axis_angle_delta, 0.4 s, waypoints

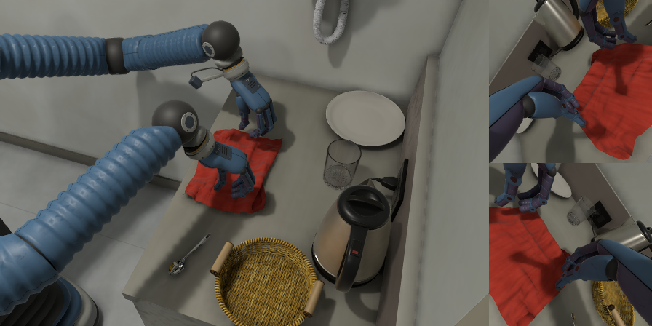R 690 421 820, -6 -3 -100, 88 47 -6, 22, tips 15 23 144, 23 60 142, 6 60 142, -11 61 137. L 648 605 820, -6 1 -100, -99 13 6, 23, tips 15 -23 145, 23 -60 142, 6 -61 142, -11 -61 137. Camera 1013 -76 1613, -31 56 -77, 88 48 -1

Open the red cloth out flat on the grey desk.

right position: 6.9 1.0 0.7; rotation: 0.21 -0.46 -0.86 1.1; gripper: 2.2; thumb: 0.0 -0.1 0.0; index: 0.0 0.0 0.0; middle: 0.0 0.0 0.0; ring: 0.0 0.0 0.0
left position: 6.0 1.4 0.7; rotation: 0.03 -0.05 1.00 6.4; gripper: 2.3; thumb: 0.0 0.1 0.0; index: 0.0 0.0 0.0; middle: 0.0 0.0 0.0; ring: 0.0 -0.1 0.0
